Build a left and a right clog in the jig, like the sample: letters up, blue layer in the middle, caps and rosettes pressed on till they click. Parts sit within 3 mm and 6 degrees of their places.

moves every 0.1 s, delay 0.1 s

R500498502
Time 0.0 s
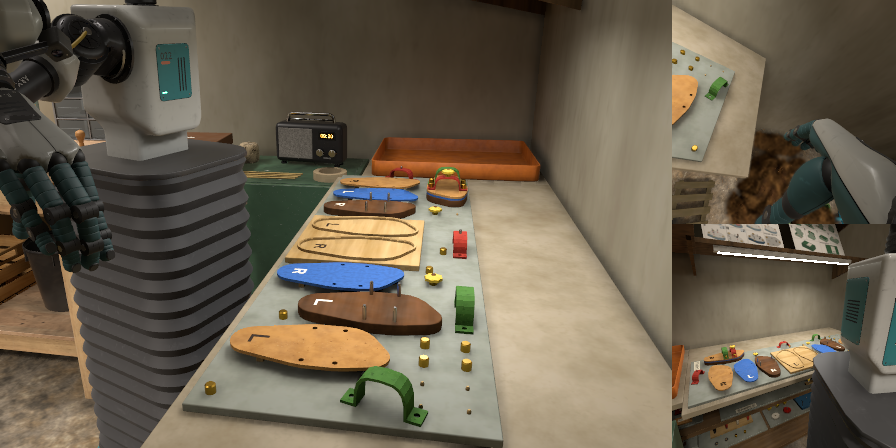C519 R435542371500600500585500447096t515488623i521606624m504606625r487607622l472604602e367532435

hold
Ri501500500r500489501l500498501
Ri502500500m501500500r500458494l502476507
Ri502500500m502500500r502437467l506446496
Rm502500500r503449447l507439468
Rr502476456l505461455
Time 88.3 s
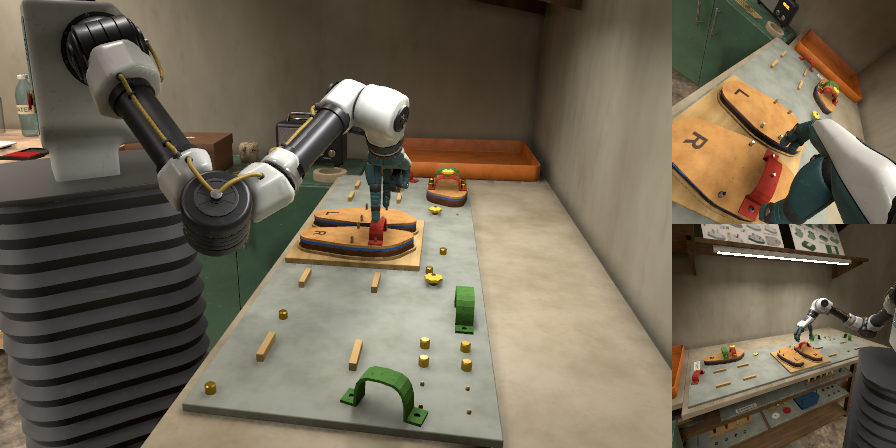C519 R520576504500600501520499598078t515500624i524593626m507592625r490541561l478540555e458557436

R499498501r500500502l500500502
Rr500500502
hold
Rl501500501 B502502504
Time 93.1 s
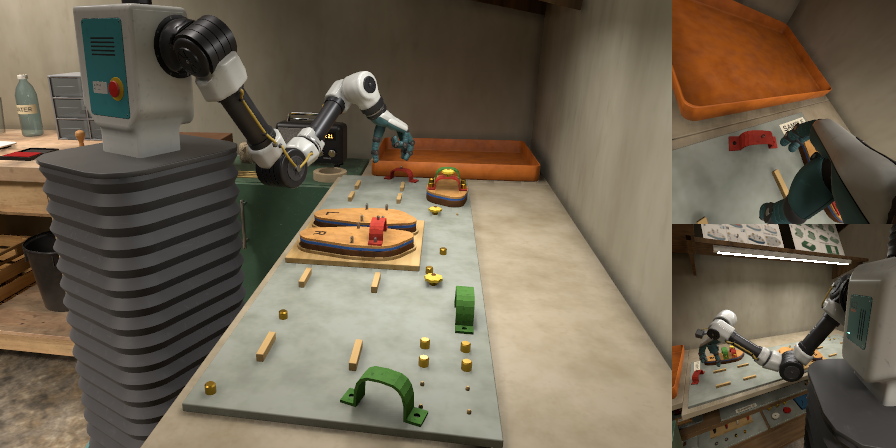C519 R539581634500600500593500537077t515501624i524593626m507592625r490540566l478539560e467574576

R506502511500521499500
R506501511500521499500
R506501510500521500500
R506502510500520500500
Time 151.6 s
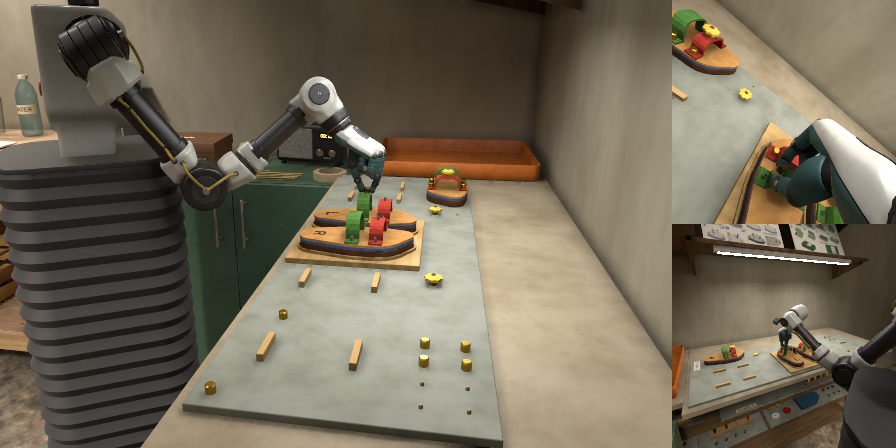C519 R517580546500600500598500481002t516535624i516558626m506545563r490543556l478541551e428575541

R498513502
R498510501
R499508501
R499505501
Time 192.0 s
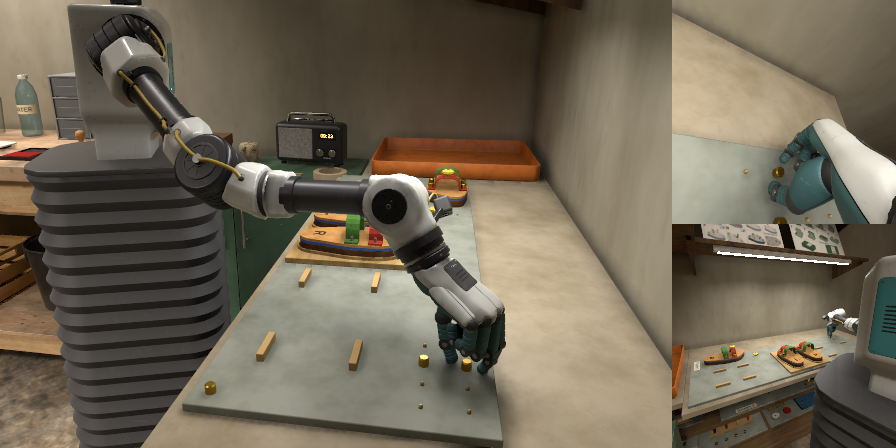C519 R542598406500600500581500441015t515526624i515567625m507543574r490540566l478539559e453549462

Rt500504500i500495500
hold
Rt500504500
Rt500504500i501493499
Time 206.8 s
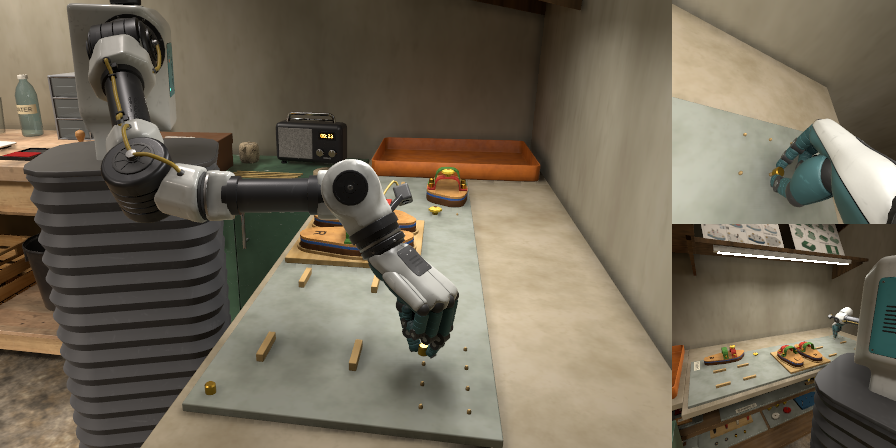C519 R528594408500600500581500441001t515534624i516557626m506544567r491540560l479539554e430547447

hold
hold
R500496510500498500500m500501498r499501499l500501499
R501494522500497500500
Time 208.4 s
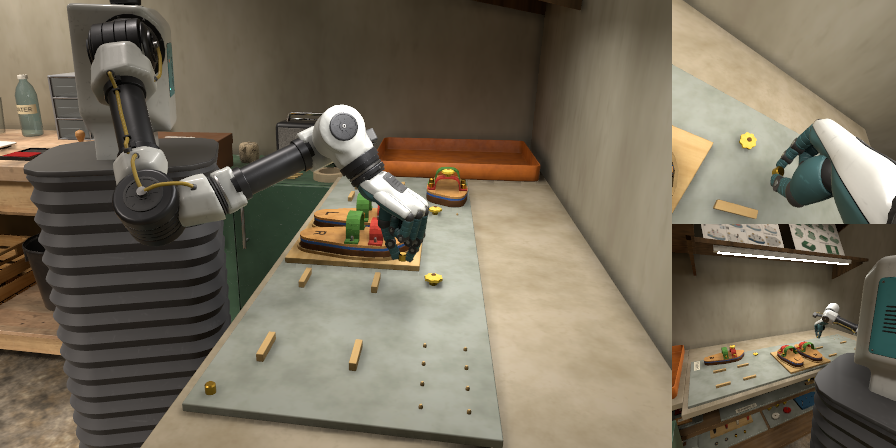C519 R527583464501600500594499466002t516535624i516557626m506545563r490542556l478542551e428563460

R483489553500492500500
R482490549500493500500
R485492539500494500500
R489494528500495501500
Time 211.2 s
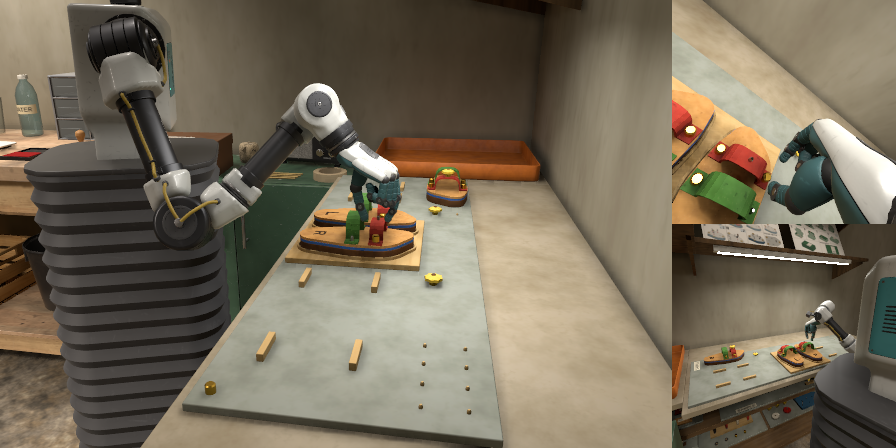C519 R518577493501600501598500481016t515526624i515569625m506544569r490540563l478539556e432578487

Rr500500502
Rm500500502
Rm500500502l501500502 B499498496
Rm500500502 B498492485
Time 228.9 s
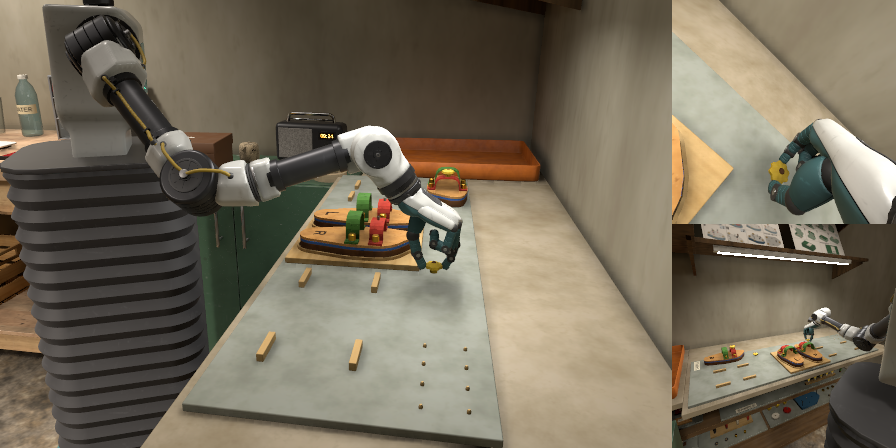C519 R542591470500600500600500497014t515526624i515566625m507544565r490540558l479540552e439558482

hold
Rr499501499
R498499500
hold
Rt500510498r500501499l500501499
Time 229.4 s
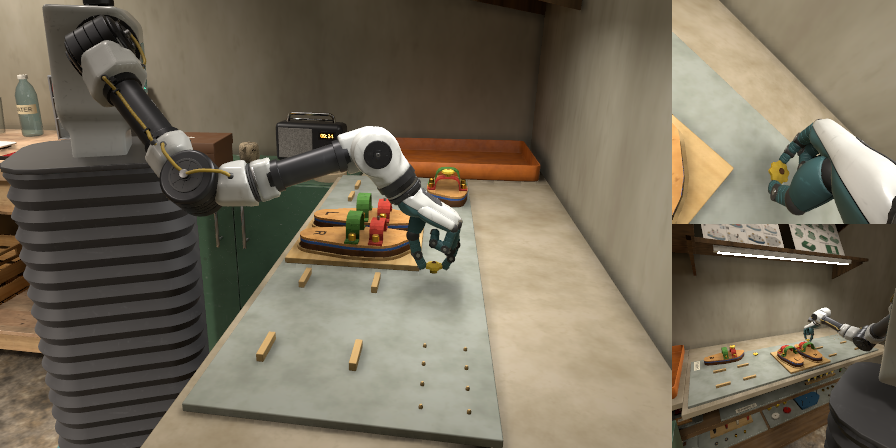C519 R542592470500600500600500497014t515526624i515566625m507545563r490542557l479541551e439558482

hold
hold
R494493508500499500500
R488487516500497500500
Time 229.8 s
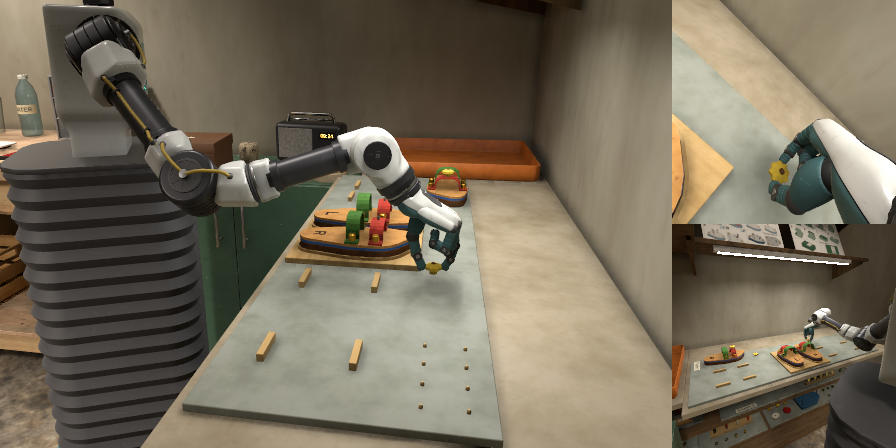C519 R541592470500600500600500497014t515526624i515566625m507545563r490542556l478542551e439559482

R480479527500494500500
R475474534500493500500
R471470540500492500500
R470469542500492500500
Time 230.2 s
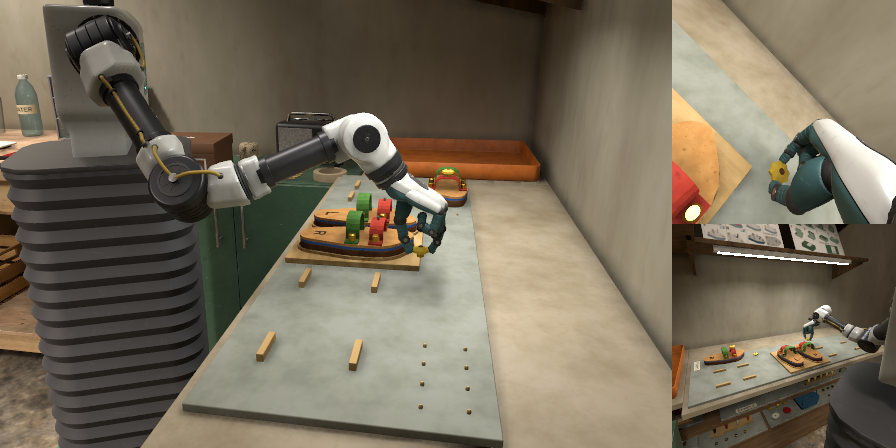C519 R536585478500600500600500503014t515526624i515566625m507545563r490542556l478542551e434560479

R471470541500491500500
R473473539500492500500
R477478532500493501500
R483484523500495501500
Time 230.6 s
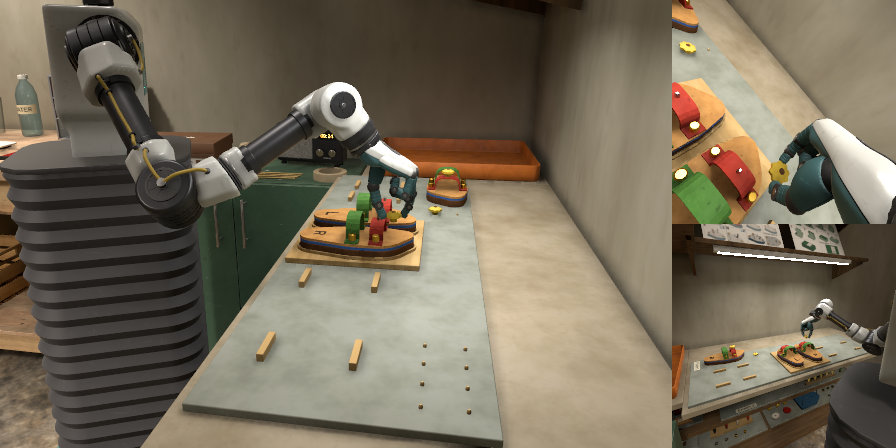C519 R524574496501600499599499515014t515526624i515566625m507545563r490542556l478542551e430563478

R491490513
hold
R499498502
hold
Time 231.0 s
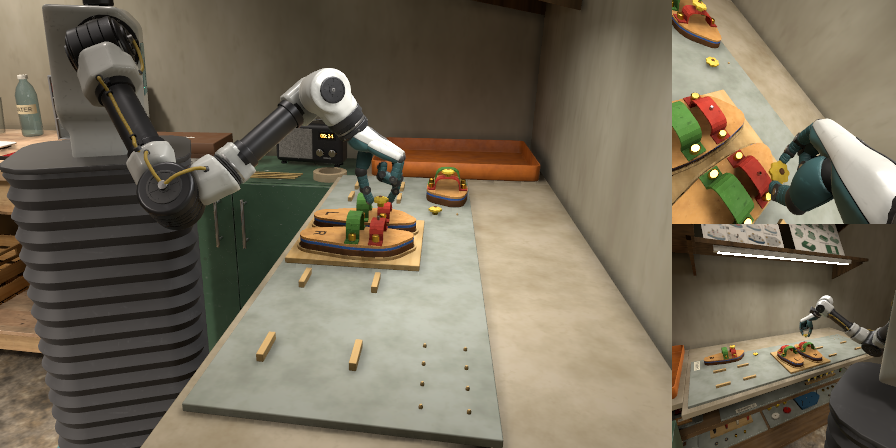C519 R521571500500600499598500518014t515526624i515566625m507545563r490542556l478542551e430563479

hold
hold
R498503506501500500500
R497509509
R497512509
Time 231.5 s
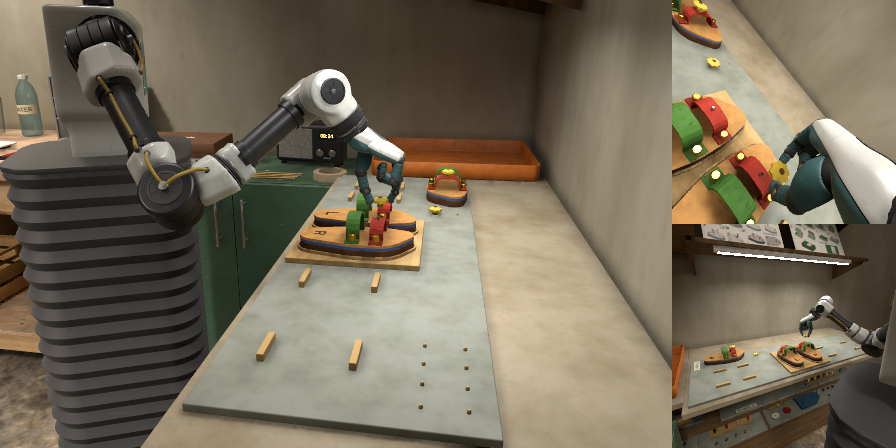C519 R521572501500600500598500518014t515526624i515566625m507545563r490542556l478542551e430564479

R498512506
R498510503
R499508501
R499504501
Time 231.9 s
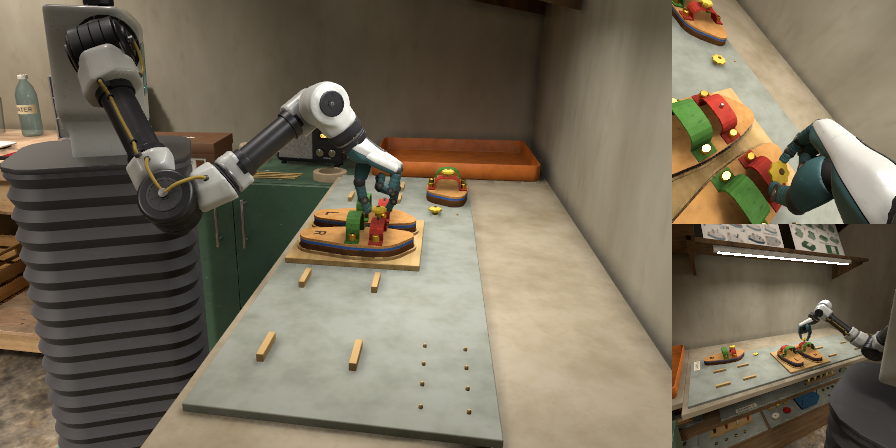C519 R520577503500600500598500518016t515525624i515566625m507545563r490542556l478542551e428567482

R499501501
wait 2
Rt501509498i501492498
Rt500503500i500497500
Rt500499500i500501500
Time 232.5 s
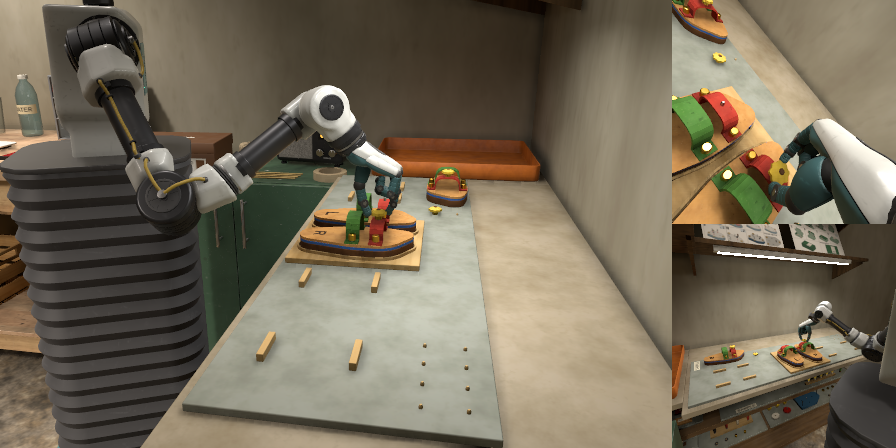C519 R520578503500600500598500518016t515525624i515567625m507545563r490542556l478542551e428567482

R499497501t500497500i500503500
R499491501t500496500i500504500
R499485501i500503500
R499481501i500502500m500499503r500499502l500499502
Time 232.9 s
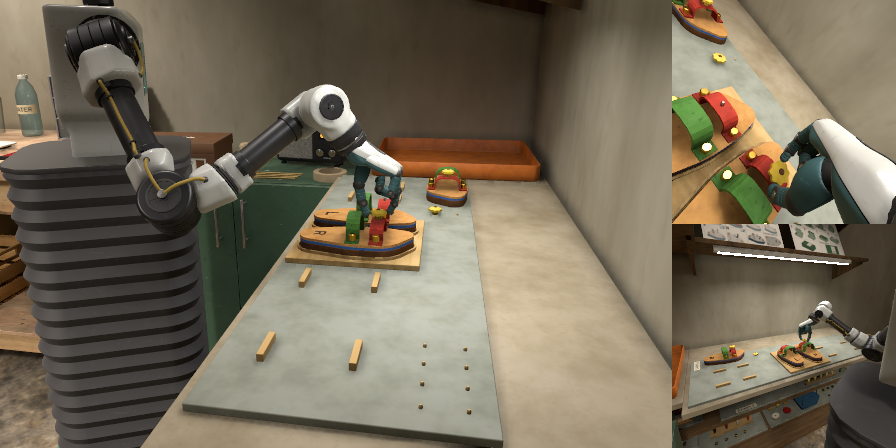C519 R520577503500600500598500518021t514522624i515570625m507545563r490542556l478542551e428567482

R499482501i500502500m500499506r500499504l500499503
R499488501t501499500m500500507r500497505l501498506
R499494501m500500506r500499506l500499504
Rm500500505
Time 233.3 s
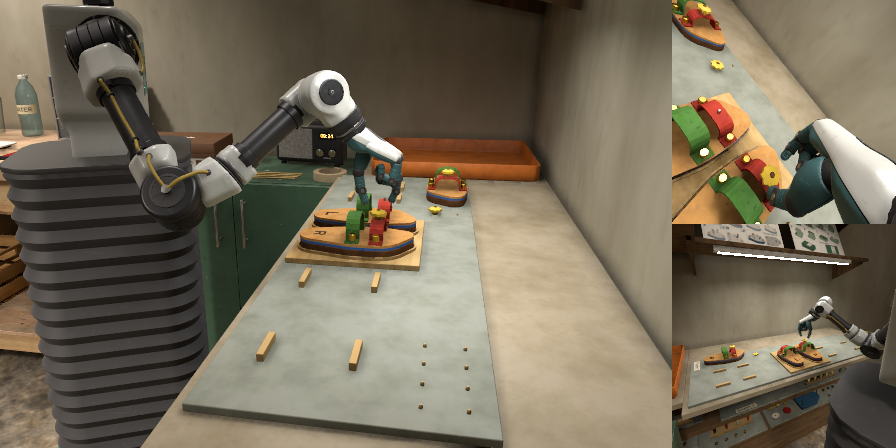C519 R520572503500600500598500518023t514520625i515573625m507544568r490541560l478541554e430565481

Rm500500502r500501503l500500502
Rm499500502r500500502
Rr500500502 B499499503
Rm500500502l501500501 B497496510
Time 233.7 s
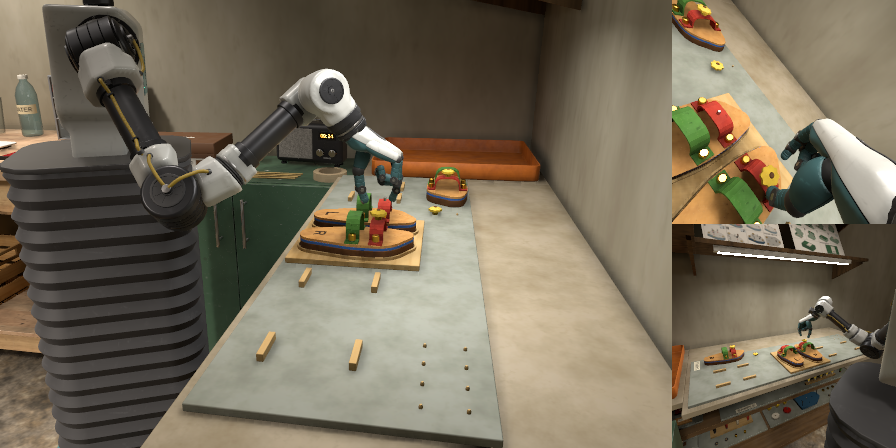C519 R520571503500600500598500518024t515520625i515573625m507544572r490540564l478540557e430565481

Rr500500501 B494490522
Rm500500501l500500501 B491485534
Rl500499501 B488480545
B486476553
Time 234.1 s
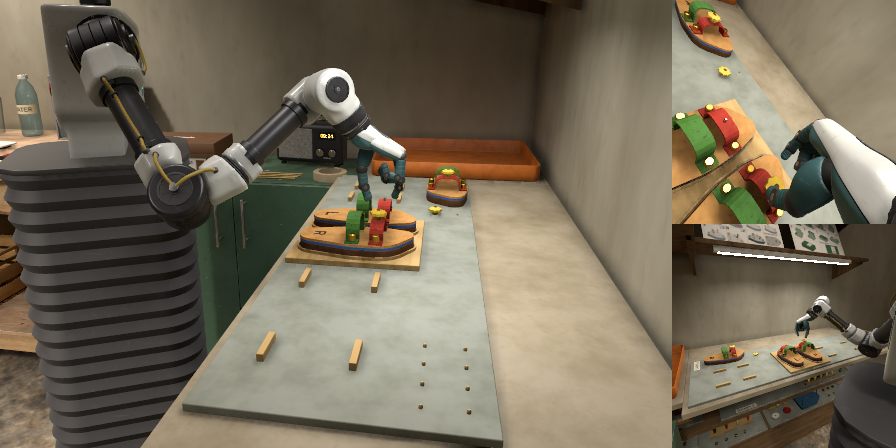C519 R523571508500600500597500524024t515520625i515573625m506544574r490540566l479540558e434565480

B483472563
B482469570
B481466576
B480464579
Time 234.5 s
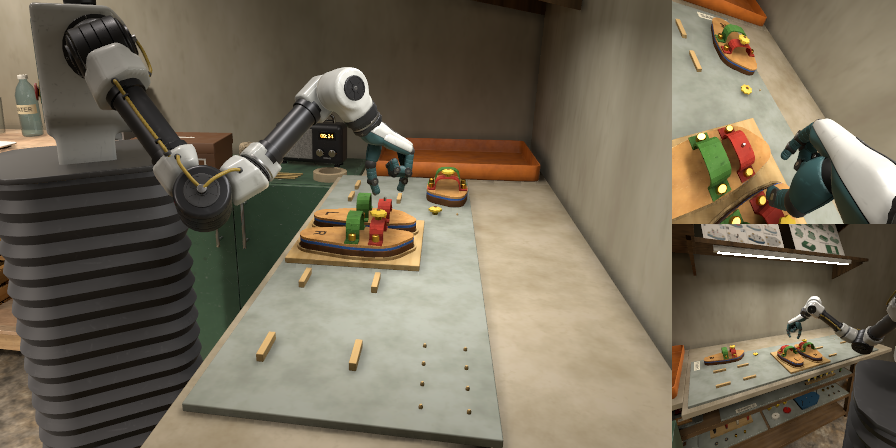C519 R527571524500600500590500543024t515520625i515573625m506544574r490540566l478539559e448565480

B480464580
B480463582
B480465579
B481467574
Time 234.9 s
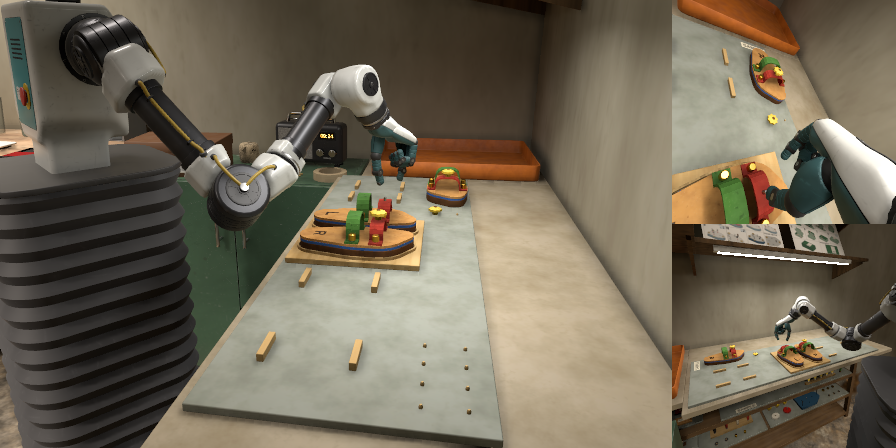C519 R529571541500600500579500561024t515520625i515573625m506544574r490540566l478539559e459565481

B482469569
B484472563
B486476555
B488480546
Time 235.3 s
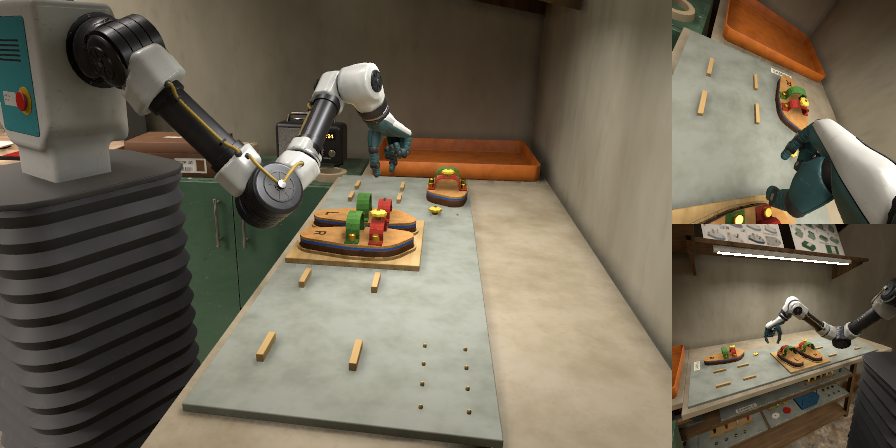C519 R527571558500600500565500576024t515520625i515573625m506544574r490540566l478539559e471565486

B491485535
B494490523
B497495511
hold
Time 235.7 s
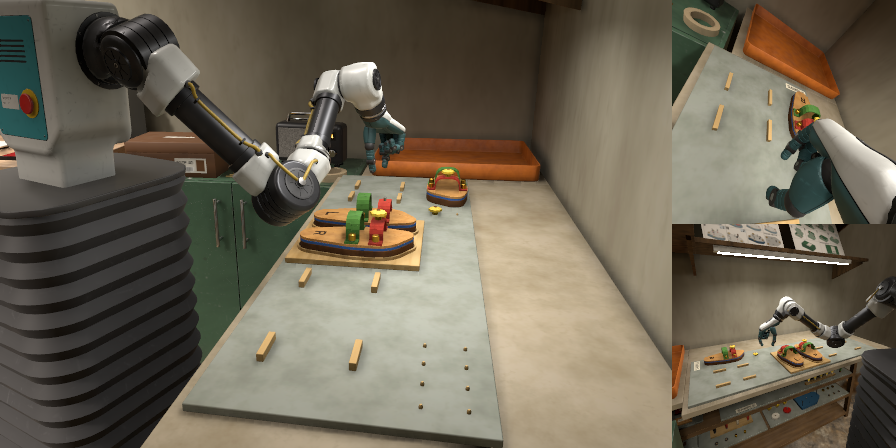C519 R525571568500600500556500583024t515520625i515573625m506544574r490540566l478539559e477565489

hold
hold
hold
hold
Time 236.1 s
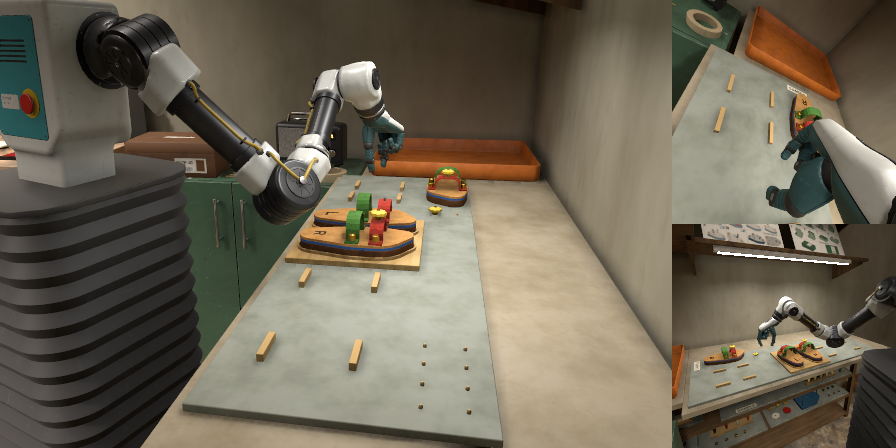C519 R525571569500600500556500583024t515520625i515573625m506544574r490540566l478539559e477565489

hold
hold
hold
R507503499t500499500i500501500
R517508498
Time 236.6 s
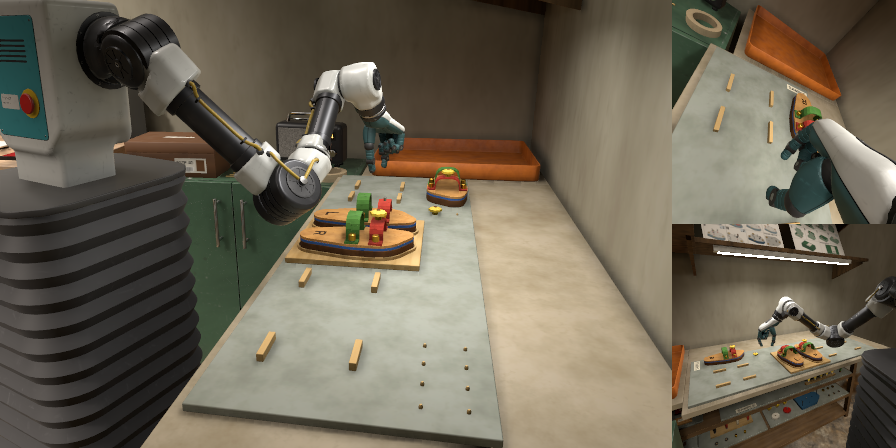C519 R525571568500600500556500583024t515520625i515573625m506544574r490540566l478539559e477565489

R531516497
R540520496
R547524495
R548525495
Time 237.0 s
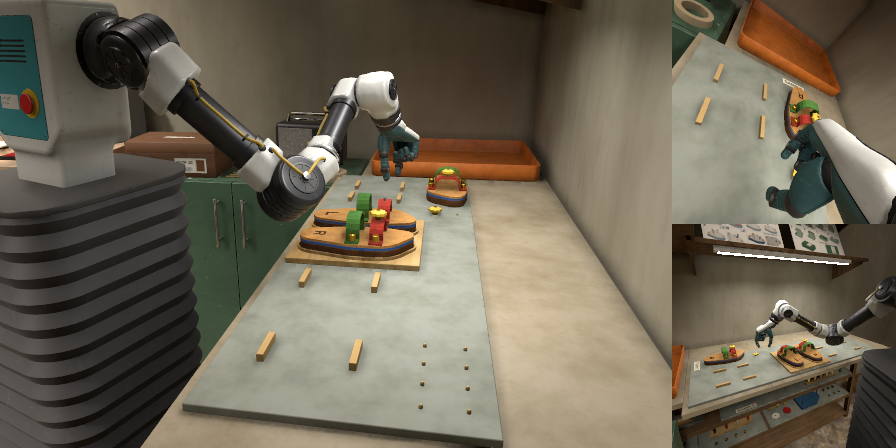C519 R538578567500600500556500583025t515519625i515574625m506544574r490540566l478539559e481562489

R547525496
R544523496500499499500
R534519497
R523514498
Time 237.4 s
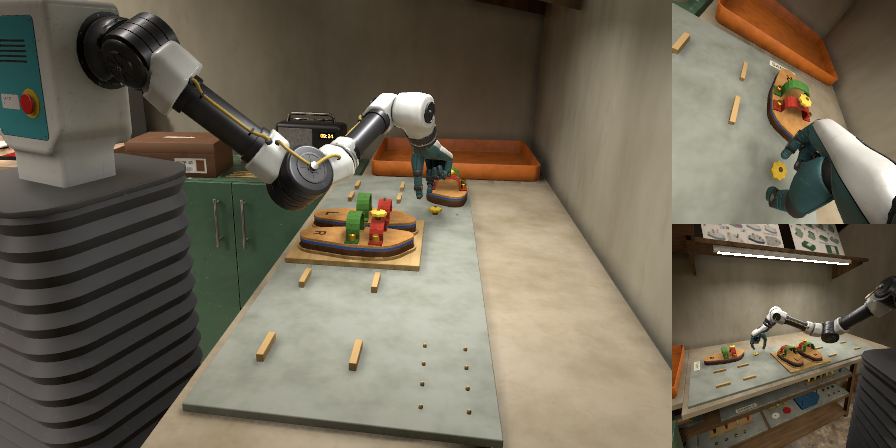C519 R556588565499600500555501583025t515519625i515574625m506544574r490540566l478539559e484558496

R511507499
hold
hold
R498498499
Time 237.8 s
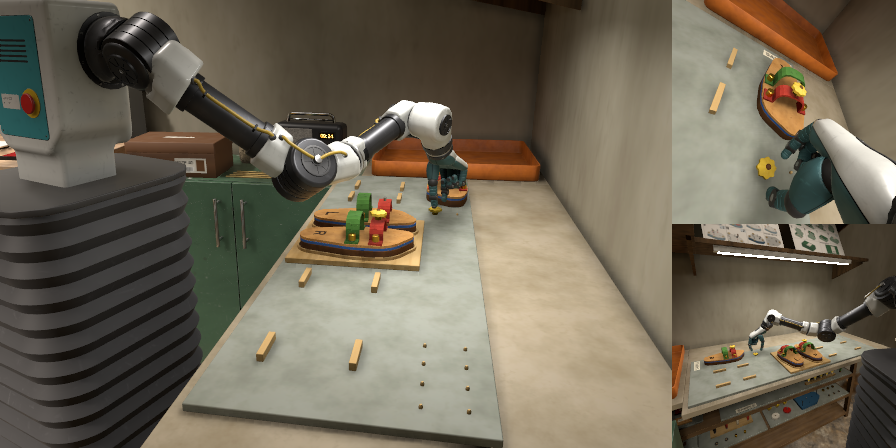C519 R561592564500600500555500583025t515519625i515574625m506544574r490540566l478539559e484557498

hold
R497501502
R494505506
R493510508500501500500
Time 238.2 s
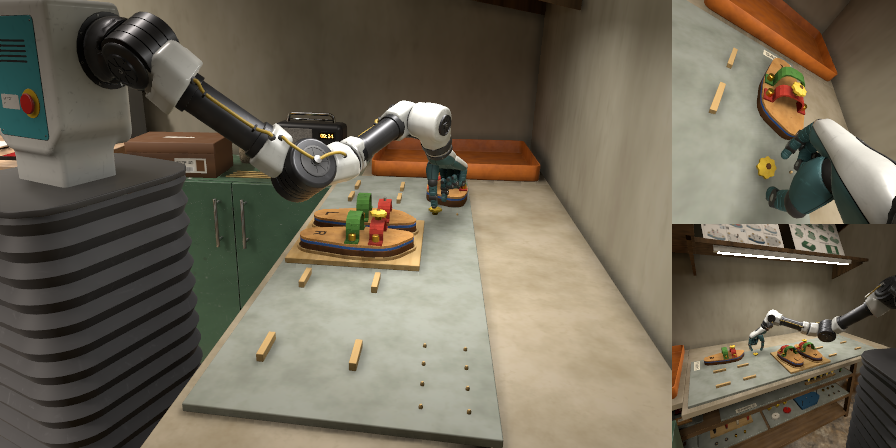C519 R561592564500600500555500583025t515519625i515574625m506544574r490540566l478539559e484557498

R495513506
R497511503
hold
hold
